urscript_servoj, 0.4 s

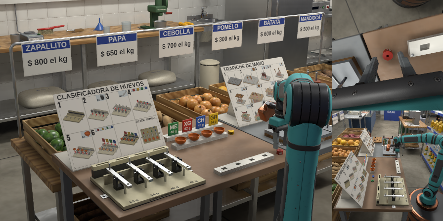R joints 35 -6 113 0 73 -43, 486 -297 42, 0 0 -100, -13 99 0, 46. Camera -842 872 767, 85 -42 -32, -44 -90 0
servoj([0.6091, -0.1098, 1.9803, -0.0013, 1.2698, -0.7432])
rq_move(148)

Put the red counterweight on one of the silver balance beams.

servoj([0.6070, -0.0976, 2.0111, -0.0012, 1.2270, -0.7411])
